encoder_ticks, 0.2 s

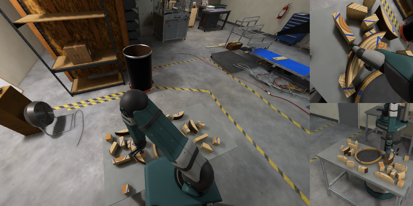R joints -46 49 132 -1 20, 238 223 115, -55 -26 -80, 72 34 -61, 0, tips 80 73 79, 23 52 77, 5 52 80. Torso joints 847. Base. Camera 17 164 976, 65 -8 -76, -12 -99 0
1523,2606,3550,2040,2281,0,80,73,79,23,52,77,5,52,80,847,0,0,2048

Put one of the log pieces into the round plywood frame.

1606,2602,3576,2014,2468,0,71,79,79,22,52,76,5,52,80,847,0,0,2048
